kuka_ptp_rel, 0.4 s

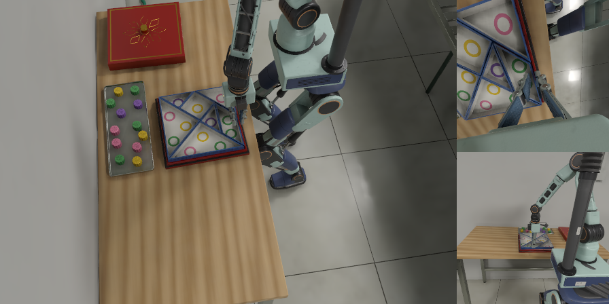R joints -16 20 34 131 -20 34 -28, 272 256 62, 0 0 -100, -100 -6 0, 14. Torso joints 311. Base. Camera 420 1099 1378, -6 -48 -88, -99 15 -1

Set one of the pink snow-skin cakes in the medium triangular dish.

PTP_REL {A1 3.21, A2 5.06, A3 -3.22, A4 -12.17, A5 0.80, A6 6.82, A7 -2.38}
GRIP(40.2)
